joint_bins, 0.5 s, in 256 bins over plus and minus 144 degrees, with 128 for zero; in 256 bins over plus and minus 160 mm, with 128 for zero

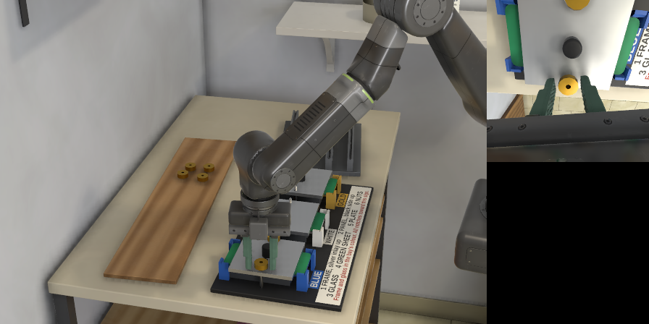R joints -46 52 77 0 52 -61, 493 359 70, 0 0 -100, -95 -30 0, 34. Torso joints 469. Base. Camera 17 1526 948, 35 -81 -47, -92 -39 -2

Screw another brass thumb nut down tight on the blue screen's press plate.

128 128 128 128 128 75 79 128 128 128 128
